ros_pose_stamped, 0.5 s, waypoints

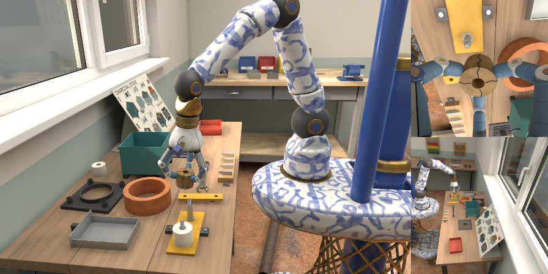R 415 198 123, 9 1 -100, 84 -54 7, 43, tips 0 -31 134, 25 13 132, -25 14 132. Base. Camera 251 930 523, 13 -92 -36, -99 -13 -2
pose: {position: {x: 0.4148, y: 0.1981, z: 0.1233}, orientation: {x: 0.877, y: 0.479, z: 0.041, w: 0.018}}
gripper: {position: 0.0427}
thumb: {thumb_x: 0.0000, thumb_y: -0.0311, thumb_z: 0.1335}
index: {index_x: 0.0248, index_y: 0.0135, index_z: 0.1319}
middle: {middle_x: -0.0250, middle_y: 0.0141, middle_z: 0.1320}
base: {forward: 0.0000, left: 0.0000, turn_left: 0.000}

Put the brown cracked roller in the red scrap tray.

pose: {position: {x: 0.4818, y: 0.0142, z: 0.1648}, orientation: {x: 0.898, y: 0.363, z: 0.223, w: 0.113}}
gripper: {position: 0.0277}
thumb: {thumb_x: 0.0000, thumb_y: -0.0269, thumb_z: 0.1318}
index: {index_x: 0.0171, index_y: 0.0101, index_z: 0.1281}
middle: {middle_x: -0.0174, middle_y: 0.0105, middle_z: 0.1282}
base: {forward: 0.0000, left: 0.0002, turn_left: 0.000}
